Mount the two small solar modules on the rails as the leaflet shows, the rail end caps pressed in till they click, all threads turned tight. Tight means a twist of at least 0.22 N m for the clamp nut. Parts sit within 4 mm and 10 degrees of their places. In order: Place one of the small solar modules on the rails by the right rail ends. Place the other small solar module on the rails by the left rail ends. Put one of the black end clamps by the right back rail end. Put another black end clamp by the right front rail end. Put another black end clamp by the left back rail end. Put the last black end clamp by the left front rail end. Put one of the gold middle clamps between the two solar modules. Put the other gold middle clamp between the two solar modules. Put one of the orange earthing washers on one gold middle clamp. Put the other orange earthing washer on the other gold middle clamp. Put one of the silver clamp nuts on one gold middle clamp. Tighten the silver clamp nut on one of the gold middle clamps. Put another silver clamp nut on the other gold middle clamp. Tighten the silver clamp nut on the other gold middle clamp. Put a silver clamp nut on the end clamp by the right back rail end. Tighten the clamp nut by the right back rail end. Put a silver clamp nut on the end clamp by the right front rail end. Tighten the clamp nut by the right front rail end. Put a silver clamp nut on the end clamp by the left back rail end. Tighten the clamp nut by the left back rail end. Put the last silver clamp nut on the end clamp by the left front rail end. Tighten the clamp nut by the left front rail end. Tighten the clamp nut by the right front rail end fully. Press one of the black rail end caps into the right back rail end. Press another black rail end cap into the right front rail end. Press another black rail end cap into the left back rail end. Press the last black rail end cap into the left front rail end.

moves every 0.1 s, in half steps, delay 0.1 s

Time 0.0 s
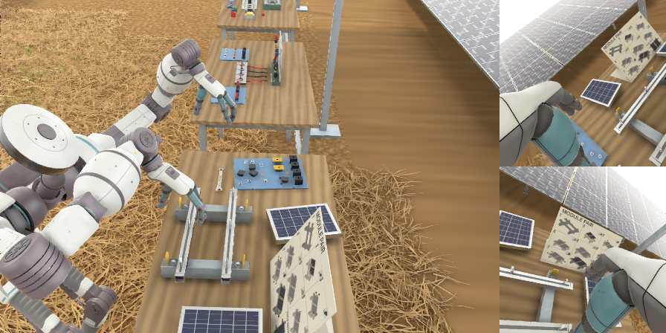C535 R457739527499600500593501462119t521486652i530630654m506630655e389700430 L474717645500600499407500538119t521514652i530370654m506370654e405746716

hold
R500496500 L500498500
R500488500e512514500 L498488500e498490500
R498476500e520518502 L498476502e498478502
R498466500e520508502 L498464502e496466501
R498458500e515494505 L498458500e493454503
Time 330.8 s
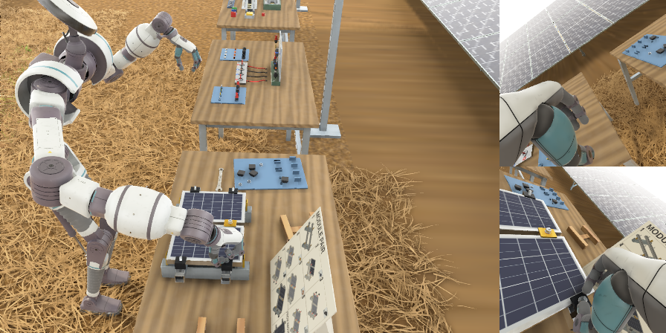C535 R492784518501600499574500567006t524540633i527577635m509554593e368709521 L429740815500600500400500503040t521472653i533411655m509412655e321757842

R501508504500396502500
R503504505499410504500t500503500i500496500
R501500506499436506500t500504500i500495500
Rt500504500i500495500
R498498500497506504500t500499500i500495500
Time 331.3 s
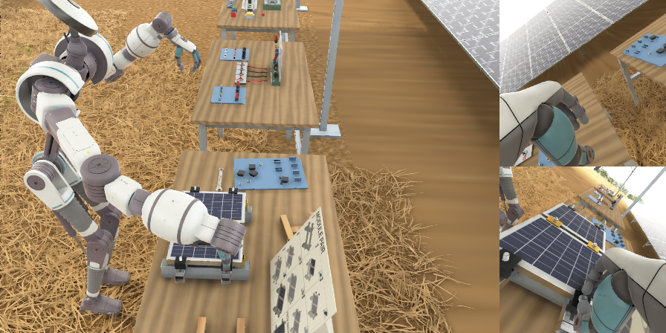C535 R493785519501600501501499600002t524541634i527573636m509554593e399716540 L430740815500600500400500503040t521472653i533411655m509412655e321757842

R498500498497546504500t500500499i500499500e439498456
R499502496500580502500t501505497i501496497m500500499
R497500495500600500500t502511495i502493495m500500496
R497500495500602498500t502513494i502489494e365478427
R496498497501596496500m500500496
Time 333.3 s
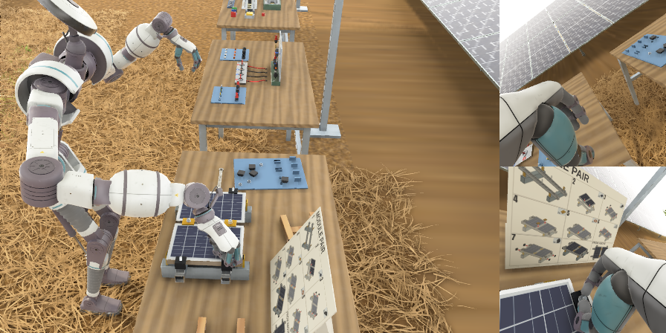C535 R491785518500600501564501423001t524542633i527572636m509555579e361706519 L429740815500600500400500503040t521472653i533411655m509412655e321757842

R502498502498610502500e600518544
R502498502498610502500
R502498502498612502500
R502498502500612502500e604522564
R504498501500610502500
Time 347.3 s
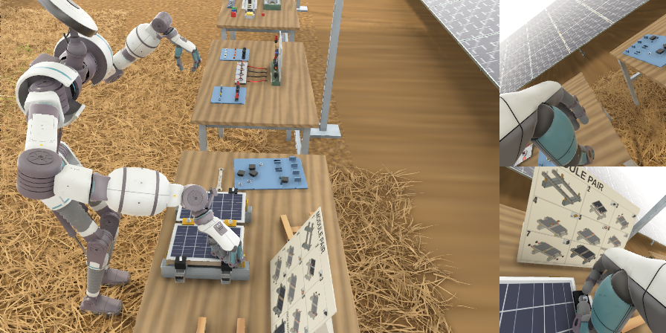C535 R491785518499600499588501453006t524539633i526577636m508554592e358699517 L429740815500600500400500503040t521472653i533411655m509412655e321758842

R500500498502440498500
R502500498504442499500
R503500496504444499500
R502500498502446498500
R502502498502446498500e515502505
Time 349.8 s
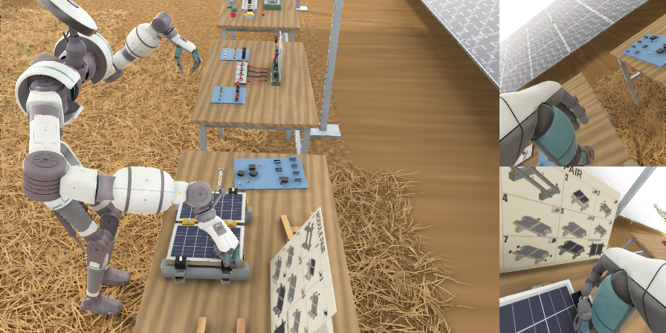C535 R491785518501600501557501418001t524542633i527572636m509554580e362702519 L429739815500600500400500502040t521472653i533411655m509412655e321757842

R498498502500614502500e608510546
R500498502498616502500
R502498502497616504500
R502498502499614504500e606520566
R502498502499614504500
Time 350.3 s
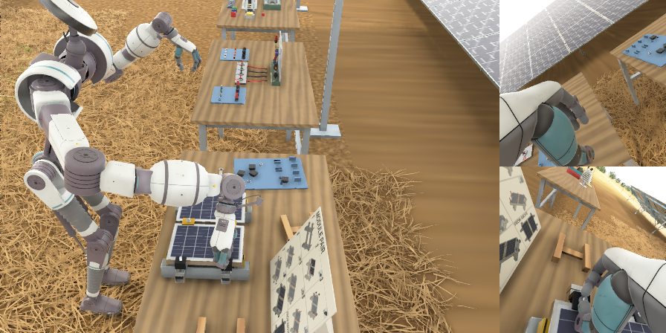C535 R491785518501600501451501413001t522542633i527571635m509556578e392706533 L429740815500600500400500503040t521472653i533411655m509412655e321757842

R504498503500614502500
R504498503502614502500e590524577
R504500503501594504500
R502502500499564504500e554500552
R502502502500534502500
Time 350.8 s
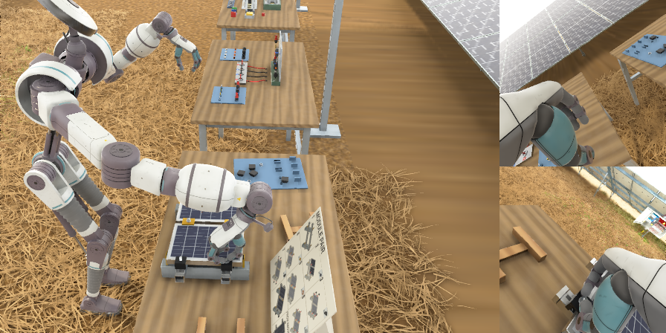C535 R491785519500600500403501477000t521543632i527571635m509556578e409711547 L430740815500600500400500503040t521472653i533411655m509412655e321757842

hold
Rt505512495i502489494
hold
Rt505510496i502490495
R502500500500496500500t502505498i501495498
R500498500500488500500t499500500i500500499
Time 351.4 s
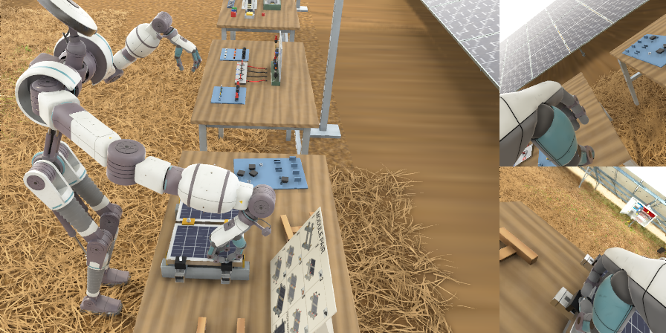C535 R491785519500600500401500486000t522543633i527571635m509556578e412710551 L429740815500600500400500503040t521472653i533411655m509412655e321757842

R500496498500462500500t500499500i500501500
R500496498500432500500e455474455
R498498500500414500500t500498500i500501500
R496500499500410500500t500497500i500502500
R498500498500408498500t501494500i499507500m500499505e429476442
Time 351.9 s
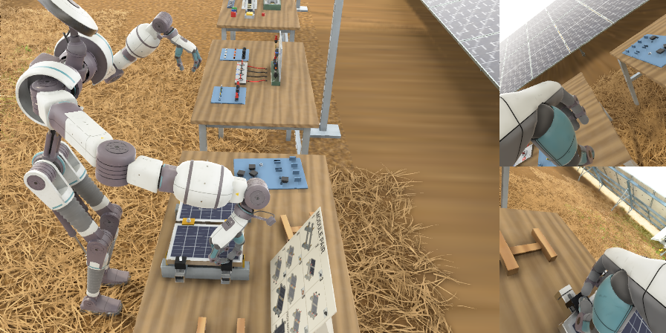C535 R491784519500600500421500439002t522542633i527572635m509556578e401705540 L429740815500600500400500503040t521472653i533411655m509412655e321758842

R499500496500408498500t501491501i498510500m500499507
R498500498500410498500t502493501i499509500m500500507
R498504498500412498500m500500508e420484449
R500500498500436498500t501499500m500500507
R498498500500470498500m500499505
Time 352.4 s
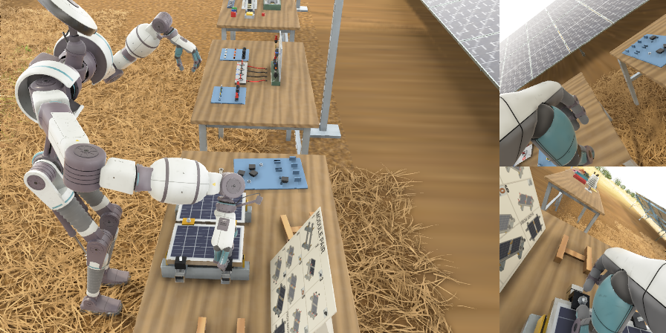C535 R491785518499600500483500401016t524533634i526583635m509555587e385701529 L429740815500600500400500503040t521472653i533411655m509412655e320757842

R502498500
Rm500500501
hold
hold
R500498500500510498500t500502500i500498500
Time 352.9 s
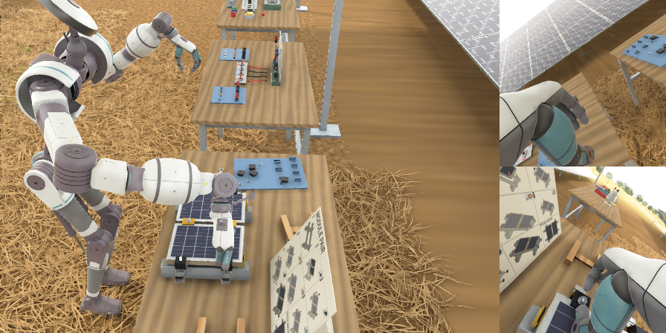C535 R491784518500600500496500400016t524533633i526584635m509554592e382700527 L430740815500600500400500503040t521472653i533411655m509412655e321757842

R500498502500520500500t500505500i500495500
R502500502500526500500
R502502502500524500500i500497500
R500500500500516500500
Rt501500499i501496499m500500499
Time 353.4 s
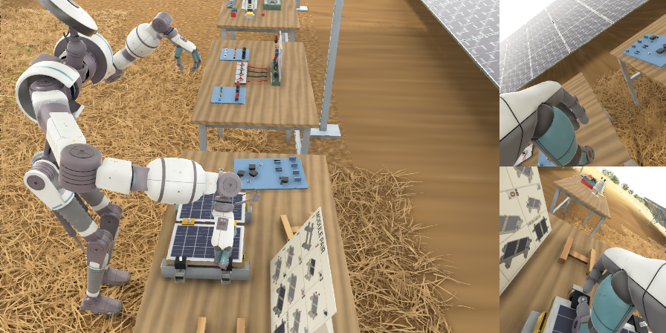C535 R491784519501600500479500402009t524538633i526579635m509554593e386701529 L430740815500600500400500503040t521472653i533411655m509412655e321757842

Rt500498500i500499500m500500501
Rt500501500i500498500m500500501
Rt500504500i500496500
Rt500505500
Rt500504500i501495500
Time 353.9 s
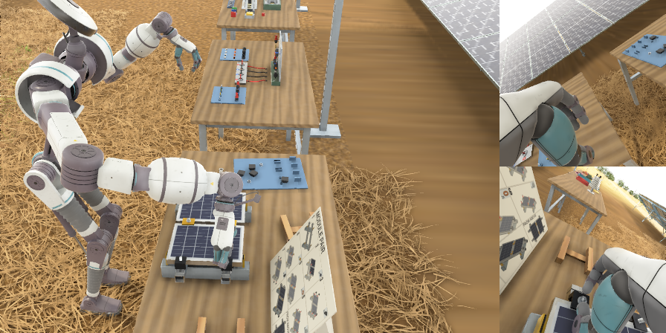C535 R491784519501600500478500402005t524540633i527575635m509554593e386701529 L429740815500600500400500503040t521472653i533411655m509412655e321757842

Rt500503500i501496500
Rt500503500i501496500
Rt500503500i500501500
Rt499500500
Rt501508496i501491496m500500498
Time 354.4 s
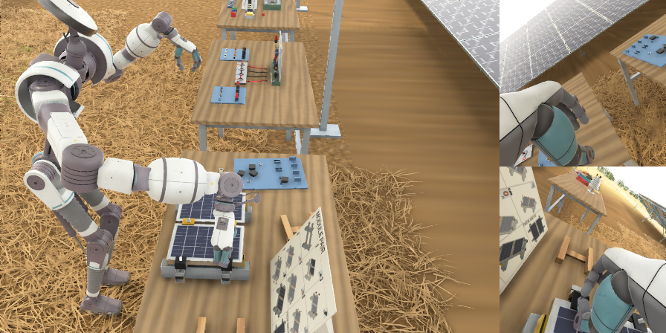C535 R491784519501600500478500402000t524544634i527572635m509554593e386701529 L429740815500600500400500503040t521472653i533411655m509412655e321757842

Rt502516491i503482491m500499496
Rt504523486i505477485
Ri505477485m500500496
Rt504524486i505476485m500500496
Rm500500496
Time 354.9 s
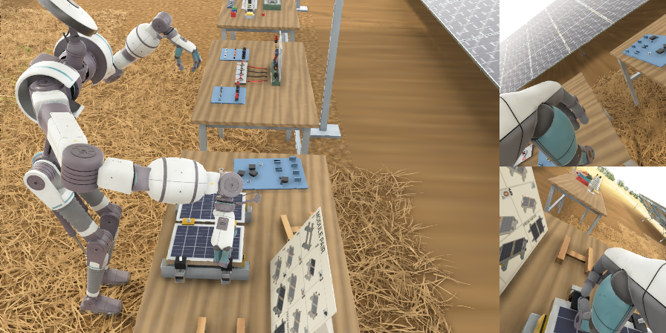C535 R491784518501600500478500402000t524544634i527571636m509554588e386701529 L429740815500600500400500503040t521472653i533411655m509412655e321757842

Ri505476484m500500496
hold
R500502500500502500500m500500496
R500502502500518500500
R500502502500536502500m500500497
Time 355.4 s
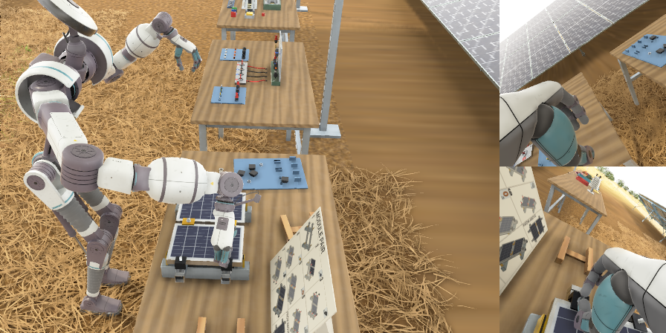C535 R491784518501600500476501403000t524544634i528571636m509554582e387701530 L429740815500600500400500503040t521472653i533411655m509412655e321757842

R499502504500546502500t504524485m500501498e544504528
R497502506500548500500
R497502506500546500500
R495502507500546502500
R494502509500548502500
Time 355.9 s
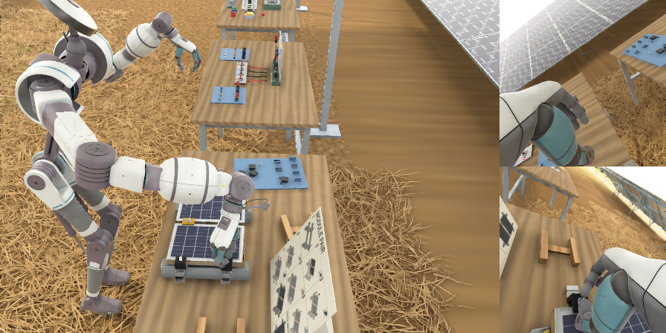C535 R491784518501600500440501420000t523544634i528571636m509555580e397704536 L430740815500600500400500503040t521472653i533411655m509412655e320757842

R494504509500548502500
R496504511500548500500e534510526
R496504511500548500500e533508528
R496504513500548502500
R498504514500546502500
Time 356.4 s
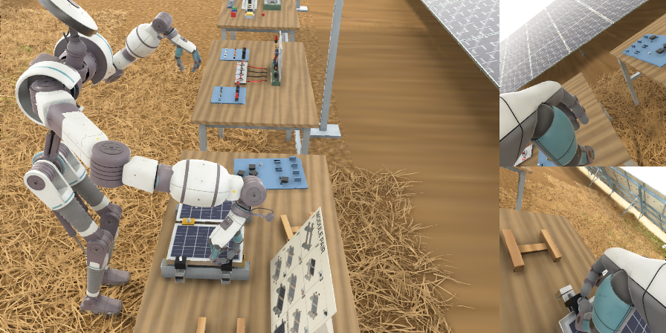C535 R491784519501600500415501448000t522543634i528571636m509555580e404705542 L430740815500600500400500503040t521472653i533411655m509412655e321757842

R496504513500530502500
hold
hold
hold
Rt501513494i502487493
